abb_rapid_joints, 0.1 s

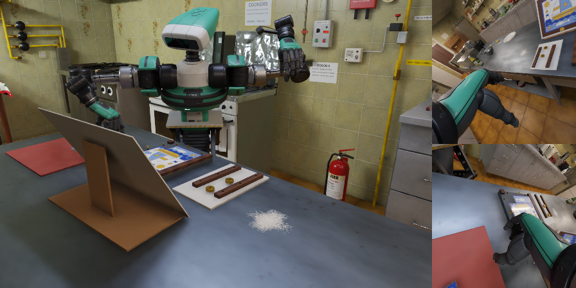R joints 96 83 -83 107 122 -81 -66, 418 -311 81, 0 -6 -100, 3 100 -6, 42, tips 14 7 124, 15 86 126, 6 43 74, -10 40 66, -21 39 59. L joints 102 99 -46 125 96 -88 29, 379 366 307, 16 0 -99, -99 0 -16, 96, tips 15 12 123, 21 -106 124, 4 -106 125, -13 -107 122, -28 -104 102. Torso joints 217. Base. Camera 1627 68 468, -94 2 -34, 3 100 -1
T_ROB_R: MoveAbsJ [96.3,83.2,-82.5,106.5,121.9,-80.5,-66.2], vmax, fine, tool0;
T_ROB_R: g_MoveTo 42.4;
T_ROB_R: Set_thumb [14.5,7.2,124.1];
T_ROB_R: Set_index [15.0,86.0,125.5];
T_ROB_R: Set_middle [5.7,43.2,73.7];
T_ROB_R: Set_ring [-9.6,40.4,65.9];
T_ROB_R: Set_little [-21.1,39.5,59.4];
T_ROB_L: MoveAbsJ [102.0,98.9,-45.6,125.4,95.7,-88.0,29.0], vmax, fine, tool0;
T_ROB_L: g_MoveTo 96.0;
T_ROB_L: Set_thumb [15.0,12.0,123.1];
T_ROB_L: Set_index [21.1,-105.7,124.2];
T_ROB_L: Set_middle [4.0,-106.2,125.3];
T_ROB_L: Set_ring [-12.5,-106.9,121.5];
T_ROB_L: Set_little [-28.1,-104.4,102.2];
Set_torso [217.3];
Set_base [0.0,0.0,0.0];

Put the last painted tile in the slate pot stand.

T_ROB_R: MoveAbsJ [94.3,94.4,-81.5,106.1,122.7,-76.4,-62.8], vmax, fine, tool0;
T_ROB_R: g_MoveTo 42.6;
T_ROB_R: Set_thumb [14.5,6.4,124.1];
T_ROB_R: Set_index [15.0,85.8,125.5];
T_ROB_R: Set_middle [5.7,43.2,73.8];
T_ROB_R: Set_ring [-9.6,40.3,65.5];
T_ROB_R: Set_little [-20.9,39.5,59.4];
Set_base [0.1,0.1,0.0];
